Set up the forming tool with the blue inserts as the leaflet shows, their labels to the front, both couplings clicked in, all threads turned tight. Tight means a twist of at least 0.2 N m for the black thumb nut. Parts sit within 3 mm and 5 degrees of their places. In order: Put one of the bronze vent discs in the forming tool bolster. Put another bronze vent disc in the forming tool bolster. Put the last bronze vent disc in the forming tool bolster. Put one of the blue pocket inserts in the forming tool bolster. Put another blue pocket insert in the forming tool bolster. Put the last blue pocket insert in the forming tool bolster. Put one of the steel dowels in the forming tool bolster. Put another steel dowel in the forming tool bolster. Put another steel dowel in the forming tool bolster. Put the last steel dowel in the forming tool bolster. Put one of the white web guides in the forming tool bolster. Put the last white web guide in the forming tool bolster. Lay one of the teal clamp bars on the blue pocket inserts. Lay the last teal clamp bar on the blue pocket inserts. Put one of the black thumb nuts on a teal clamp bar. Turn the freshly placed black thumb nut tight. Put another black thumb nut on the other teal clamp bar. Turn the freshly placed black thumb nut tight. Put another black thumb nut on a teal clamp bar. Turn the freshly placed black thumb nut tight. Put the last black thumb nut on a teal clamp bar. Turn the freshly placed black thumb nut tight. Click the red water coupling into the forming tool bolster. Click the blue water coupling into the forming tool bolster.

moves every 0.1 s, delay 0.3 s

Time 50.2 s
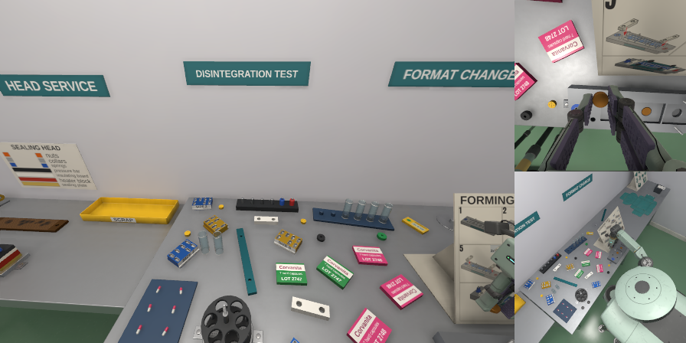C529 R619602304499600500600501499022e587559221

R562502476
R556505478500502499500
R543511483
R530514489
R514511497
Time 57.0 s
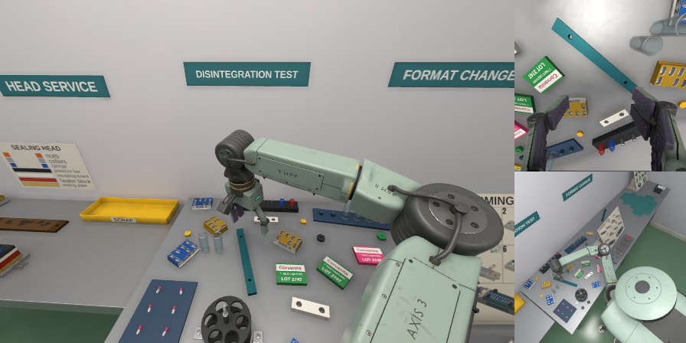C529 R492603363511599513418501558089e561551306

R450501547503479500500
R451501547502480500500
R453502545502482501500
R456504542503484501500
R466508532503488500500
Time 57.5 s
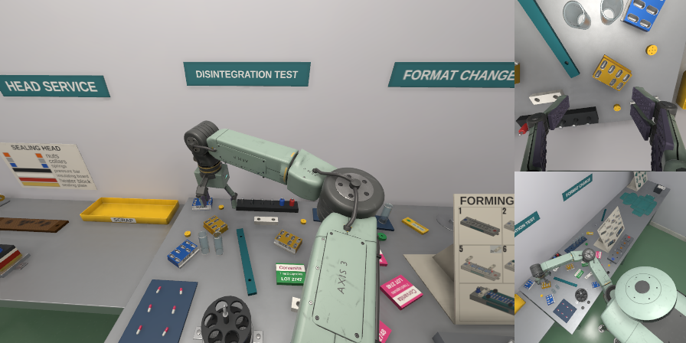C529 R466603386504598519402501519089e537555324

R477512523502491500500
R490509513
hold
R501501501
hold
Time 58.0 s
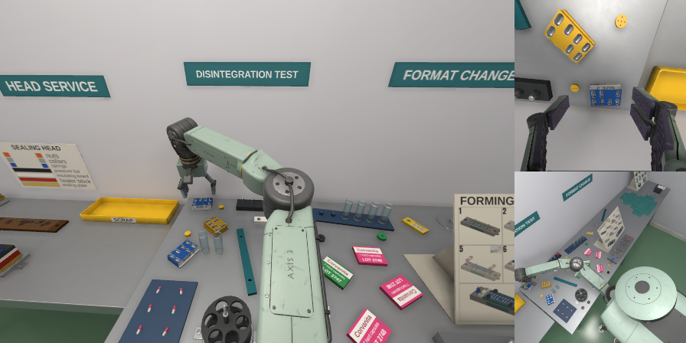C529 R446606404499598521400501494089e513560332

hold
hold
R499505512
R497511523
R495516530
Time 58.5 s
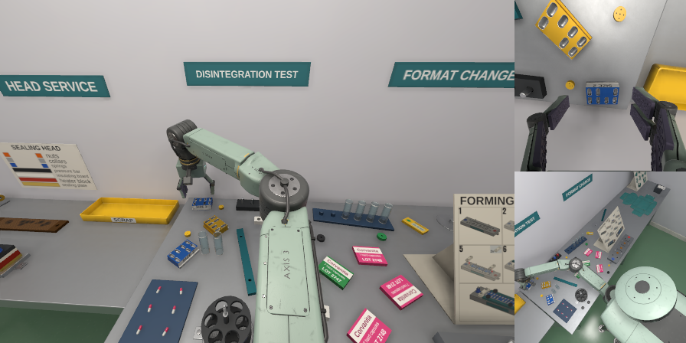C529 R445607405498597522400500493089e513560332

R495517527
R496525518
R498533507501499500500
R500532501
R501524500
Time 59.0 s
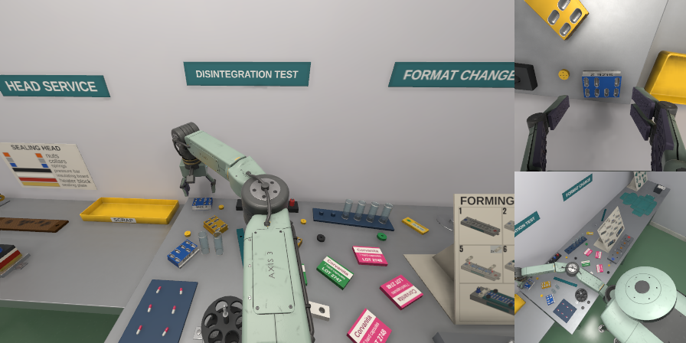C529 R444612415498598522400500493089e502565333

R500517500
R500511500
R500506500
hold
R500501500
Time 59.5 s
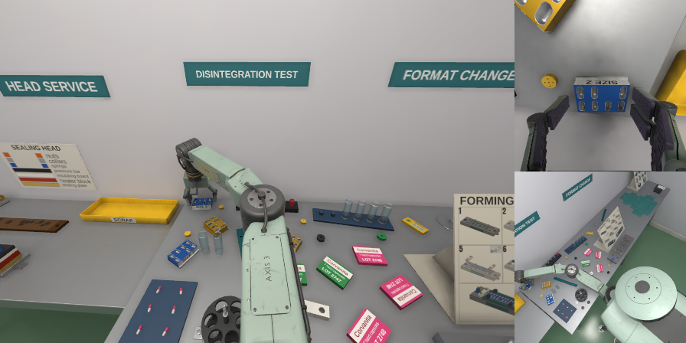C529 R443626417498597522400500492089e503571334

R500501500500500500477
hold
hold
hold
hold
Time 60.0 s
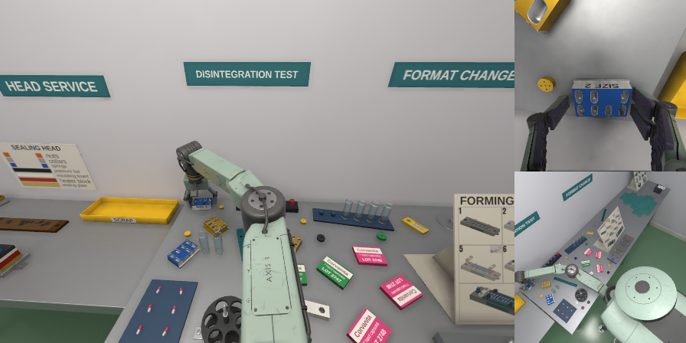C529 R443627417498597523400500492088e503572335

R500500500
hold
hold
hold
hold
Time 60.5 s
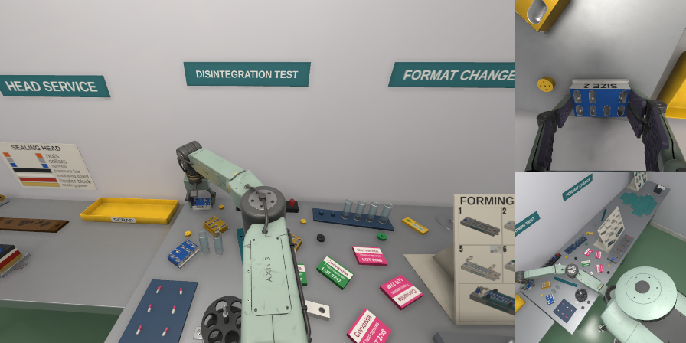C529 R443627417498597523400500492075e503572335

R500486495
R502471488500501500500
R506455480500508500500
R514450473500518500500
R528457465500527500500
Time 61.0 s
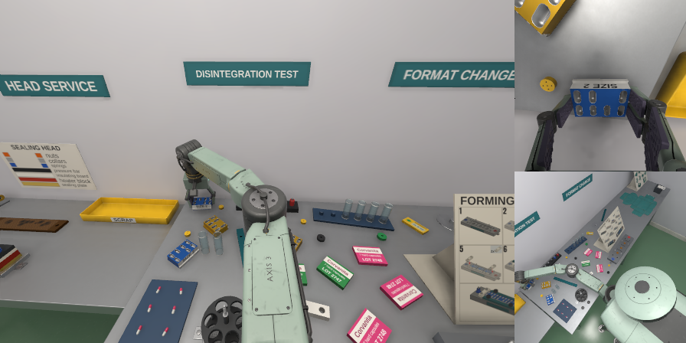C529 R443624415498597522400500492075e504571334

R542472459499533500500
R553486457499538500500
R556494457499541500500
R557498458499543500500
R556500459498544500500
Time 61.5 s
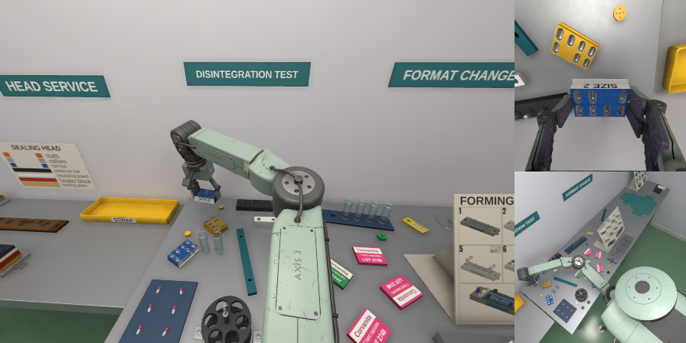C529 R454606402506597523403500525075e519558330

R555500459499546500500
R554500459499547500500
R551499462499546500500
R550499463499546500500
R548499464499546500500
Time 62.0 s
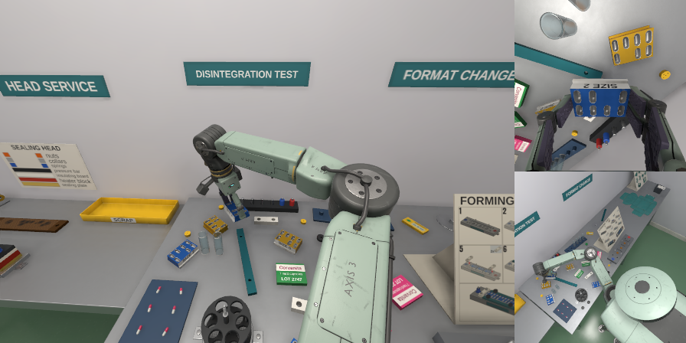C529 R482605381519597513446499584075e543551319

R547499464499546500500
R547499464499547500500
R546499465499547500500
R545499467500546500500e528496460
R546500467500547500500e532509460
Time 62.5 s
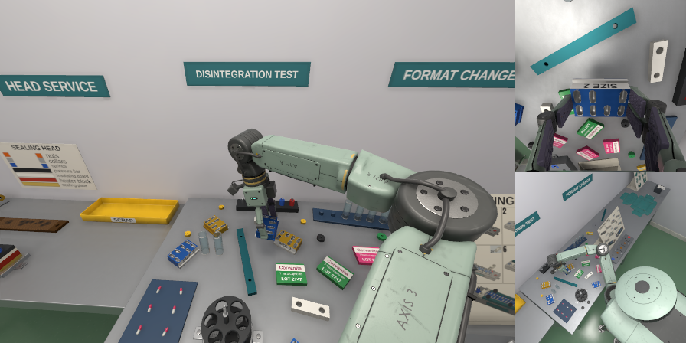C529 R509605360521597493531499595075e560545304

R544500469499545500500e530511459
R545500469499546500500
R545499471499545500500
R546499471500546500500e517498448
R547499473500546500500e519511450
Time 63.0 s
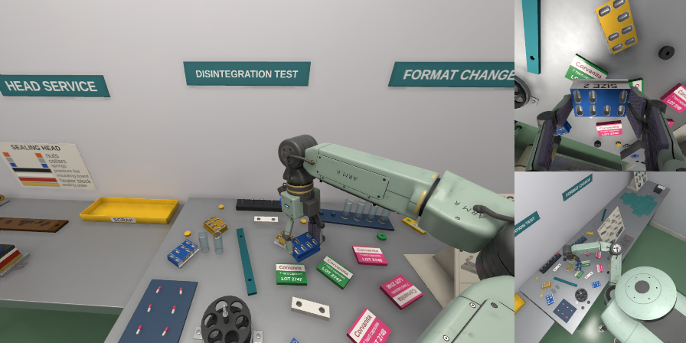C529 R532605343510597480590500543075e576546283

R546499474500545500500e515511451
R547500475499545500500
R547500476499545500500
R548499476500545500500e502502455
R549499478500544499500e504512458
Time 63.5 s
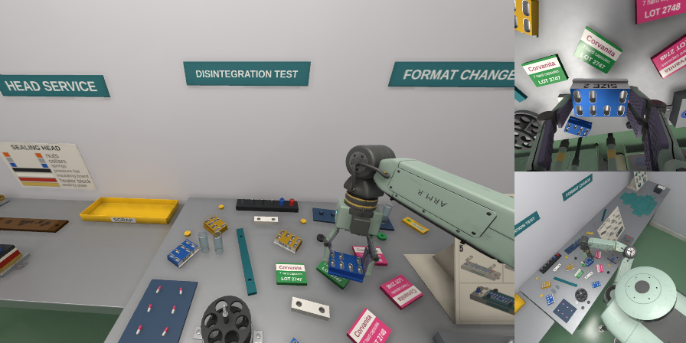C529 R556605329492598480593501464075e585548257

R551500478500545499500e501510461
R552500479499545500500
R554500478499545500500
R554499479500545499500
R554500479500545499500e496507474
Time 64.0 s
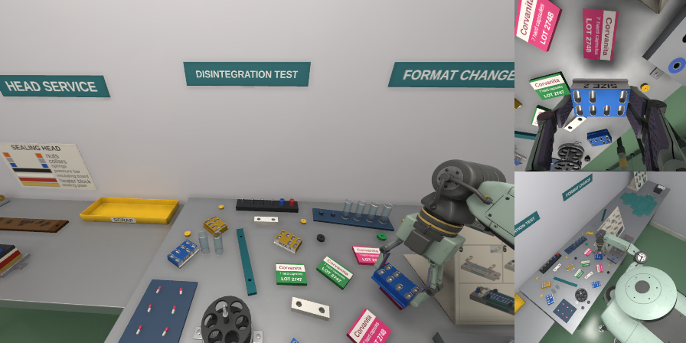C529 R578605319480597490546500411075e587551235

R555499479500544499500e498512477
R559500478500545500500
R560500477500544500500
R561500476500544499500
R563499476500543499500
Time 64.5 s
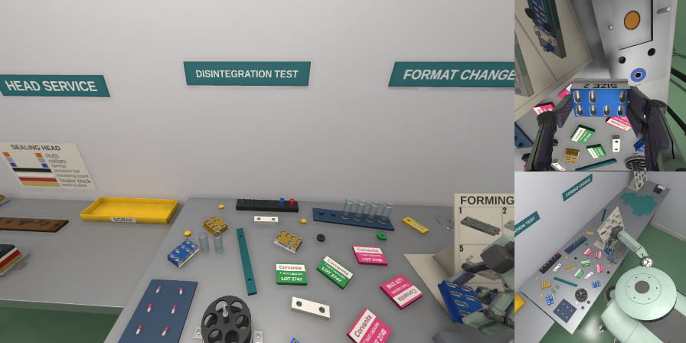C529 R609605307479597509460500408075e584552220

R564499475500541499500
R564500475500539499500
R561500477500536499500
R558499478499532499500
R546499483499524499500
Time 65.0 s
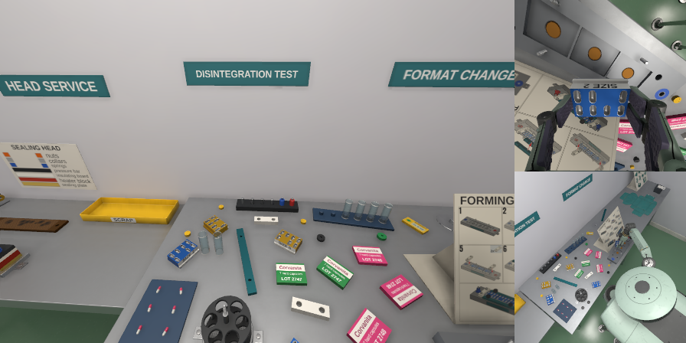C529 R638605295489597520411499455075e583552217

R533500489500516499500
R518500495500508499500
R506499499
hold
hold
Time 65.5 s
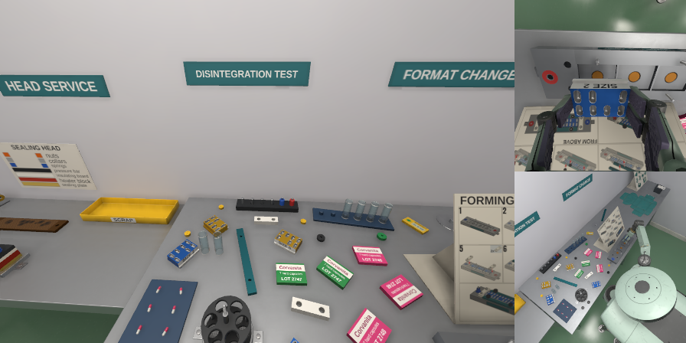C529 R664605285500597523400499504075e587555225

R499499501500500500500
hold
R500507500
R500520500
R500529500500499500500
R500527500
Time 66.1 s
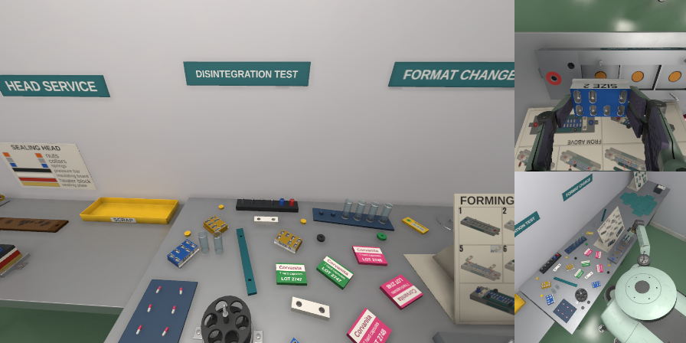C529 R666605285502597522400500506075e587555226

R500520500
R500513500
R500509500
R500507500
R500504500
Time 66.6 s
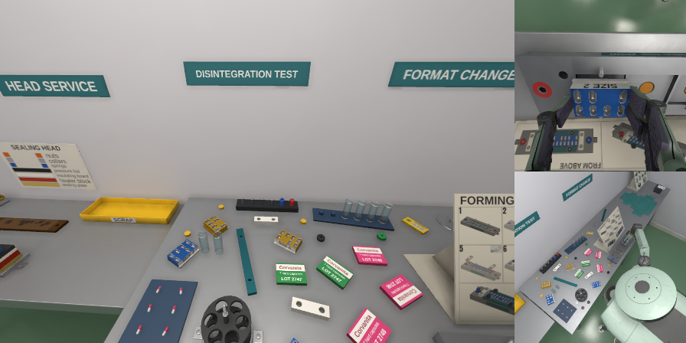C529 R666618285501597522400500505075e588560224

R500502500
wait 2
R500505500
R500509500
R500512500
R500514500
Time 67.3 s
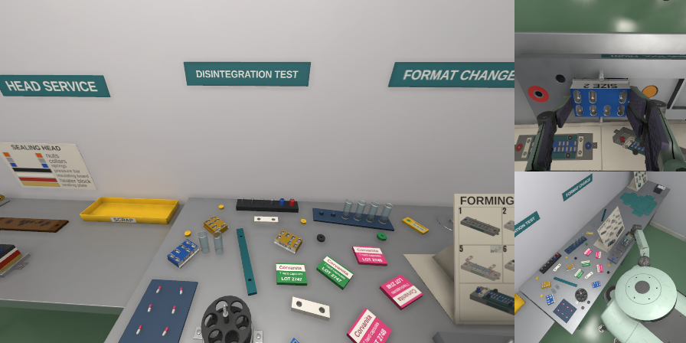C529 R666620285501597522400500505075e588561224

R500516500
R501518500
R501520500
R500521500
R500521500
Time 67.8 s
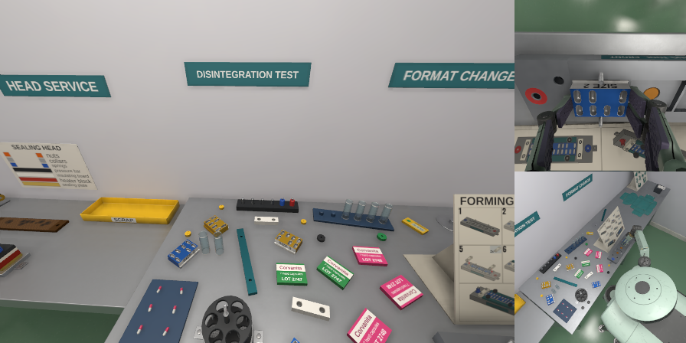C529 R666621285502597523400500505075e589562224

hold
hold
R500511500
R500502501499500499510
R500500501
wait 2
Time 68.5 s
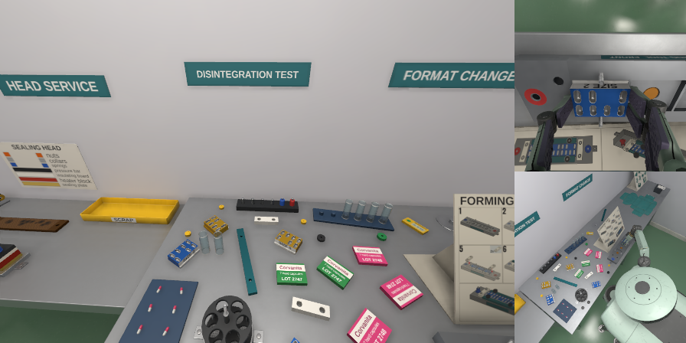C529 R666621285501597523400499505075e589562224

hold
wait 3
R500500499
R501500499
hold
hold
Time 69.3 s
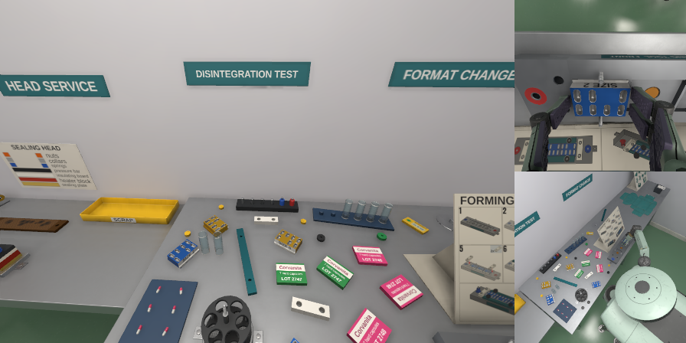C529 R666621285502597522400500505085e588562224

hold
R499487495
R498472490500499500503
R493455487500492500500
R484449491499484500500
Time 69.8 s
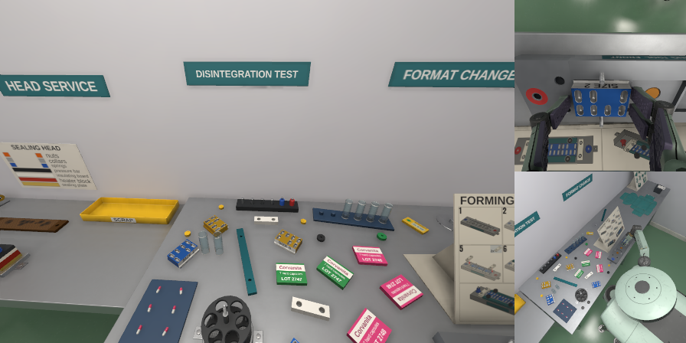C529 R666621285502597522400500505085e588562224

R468455502498478500500
R452469515497475500500
R443484526497472500500e494494487
R440493531497469500500e498503490
R442499532497468500500
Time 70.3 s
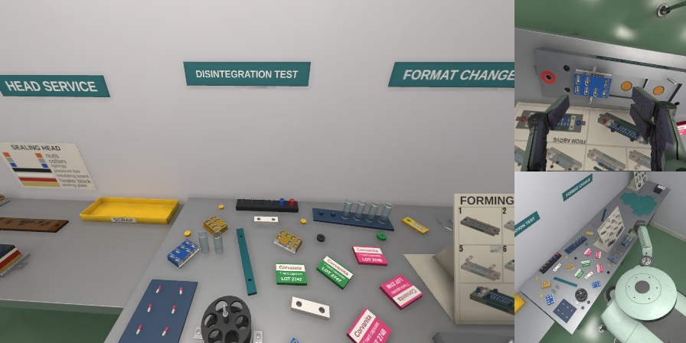C529 R659601281498598521401501487088e585552221

R440500534497466499500
R440500534498465499500
R441501532498464499500
R438501530498462498500
R438501527498463498500
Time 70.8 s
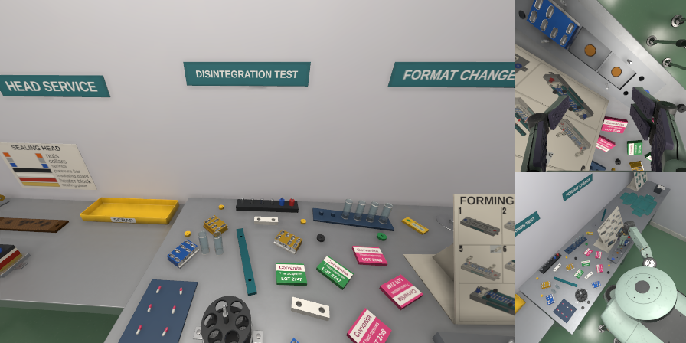C529 R633597294491599513418501443088e582549217

R436500524499463498500
R437500520499464498500
R435500516500464497500
R434501512500464497500e504502512
R433501506501466498500
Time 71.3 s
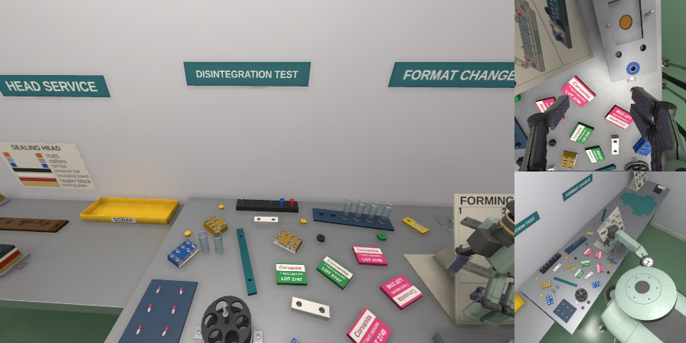C529 R599597310491600502475500403088e583547222

R432500502501467499500
R432500498501469499500
R434502496501471498500
R439509495501475499500
R445515496501478500500e509512525
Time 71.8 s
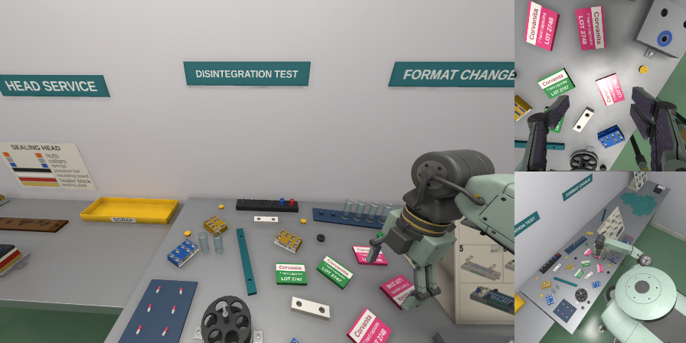C529 R569597315496600499530500405088e584546227

R463521497501484500500e514527525
R479524499501489501500e512528519
R493516500500495501500
R497506500
hold
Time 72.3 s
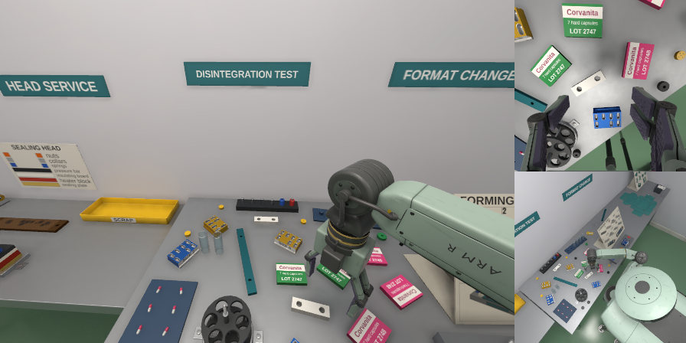C529 R537602313501600500571499430088e587550238

hold
B499501500
B491503500
B477508500
B461514500
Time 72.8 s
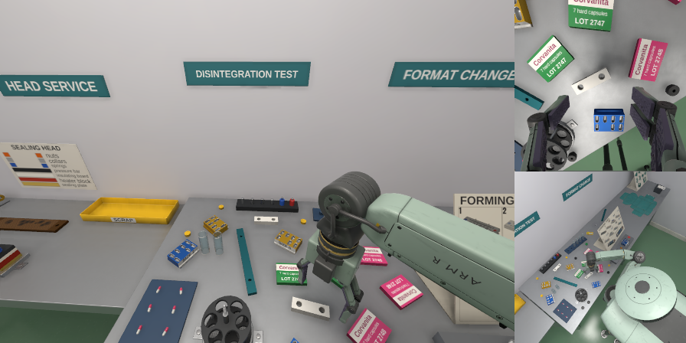C529 R535606312500600500574500433088e588554240

B452518500
B452518500
B461514500
B478508500
hold
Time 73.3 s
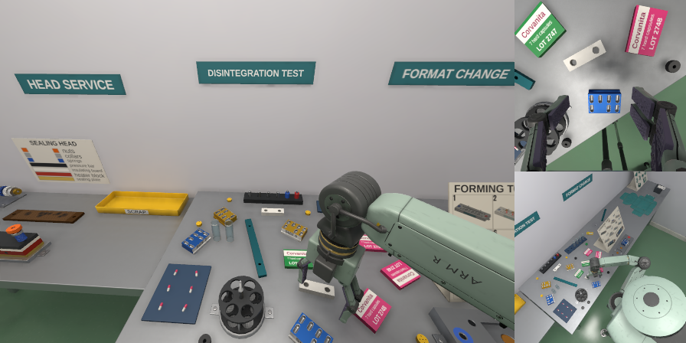C529 R535606312500600500574500433088e590554243

hold
hold
hold
hold
hold
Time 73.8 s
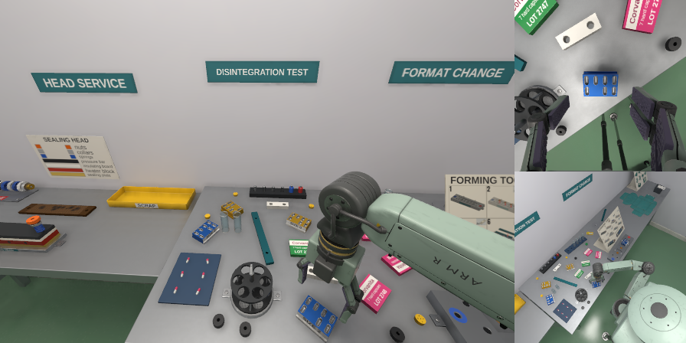C529 R535606312500600500574500433088e588554240

R500512499
R499524498
R499534499
R500536500
R500532500
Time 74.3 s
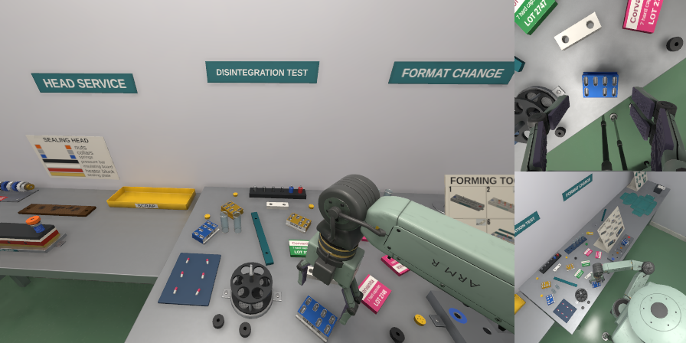C529 R535609312500600500574500433088e589554240

R499525499
R500516500
R500510500
R500506500
hold
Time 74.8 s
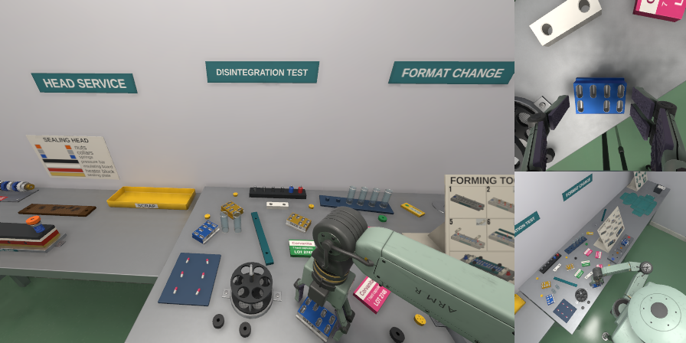C529 R535625312500600500574500433088e590560241

R500501500
R500500500500500500477
hold
hold
hold
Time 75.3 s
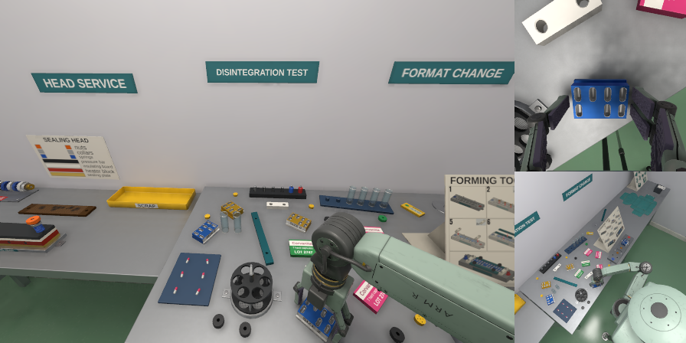C529 R535627312500600500574500433088e591562241

hold
hold
hold
hold
hold
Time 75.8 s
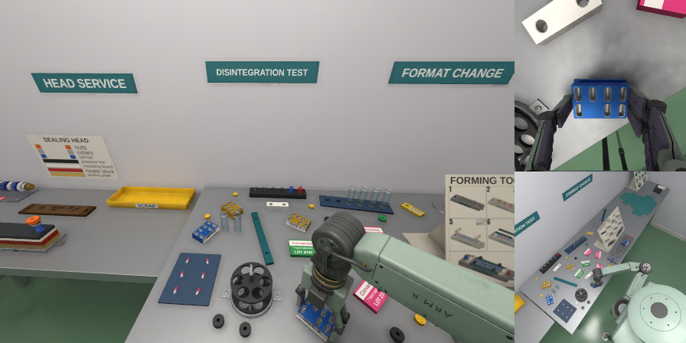C529 R535627312500600500574500433075e591562241

hold
R500485500
R500469500
R502450500
R507446500500499500500e495484493
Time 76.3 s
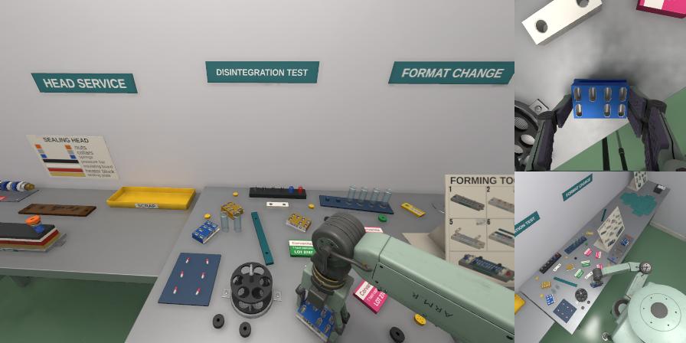C529 R535627312500600500574500433075e591562241

R529459500500496500500
R552481499500492500500
R567495498500489500500e500516466
R569499497500488500500e496506469
R569500497500487499500e496505476
